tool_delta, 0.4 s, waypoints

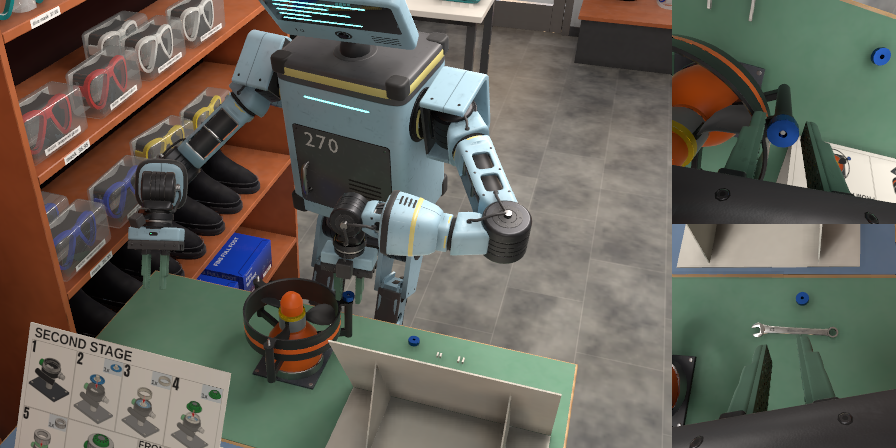R -399 1059 1357, -4 81 -59, -100 0 7, 24. L 18 1089 1350, -1 100 -1, 96 1 -30, 33. Base. Camera 1259, 0 56 83, 100 1 0

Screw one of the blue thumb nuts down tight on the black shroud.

R501500500 L500500500499500392500 B499500500
